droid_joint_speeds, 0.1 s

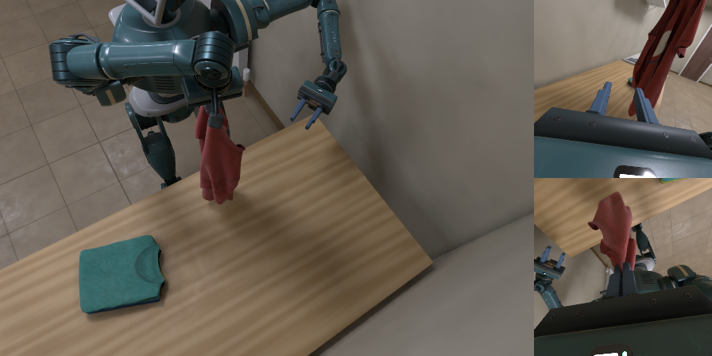R joints 142 7 -112 57 -27 115 64, 395 -43 1350, -24 4 -97, -20 -98 1, 3. L joints 58 93 -70 121 0 35 -100, 415 231 1130, 44 -89 -11, -90 -44 0, 40. Torso joints 429. Base. Camera 846 -243 2010, -33 29 -90, 53 85 8

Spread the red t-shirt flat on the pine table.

[0.10, -0.01, -0.16, 0.05, 0.08, -0.03, -0.42, 1.00, 0.01, 0.00, 0.01, 0.00, -0.02, 0.00, 0.04, 0.63, -0.007, 0.000, 0.000, 0.00]
